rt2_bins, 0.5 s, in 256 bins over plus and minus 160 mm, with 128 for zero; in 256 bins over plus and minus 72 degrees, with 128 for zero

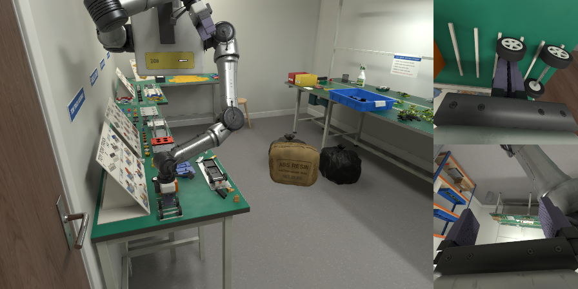R 207 166 647, 16 43 -89, -95 -16 -25, 94. L 410 -8 29, 0 0 -100, 97 25 0, 3. Base. Camera 1332 155 674, -92 3 -40, 4 100 -1

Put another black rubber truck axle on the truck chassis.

0 128 128 128 128 128 128 0 127 128 141 128 128 128 243 128 128 128
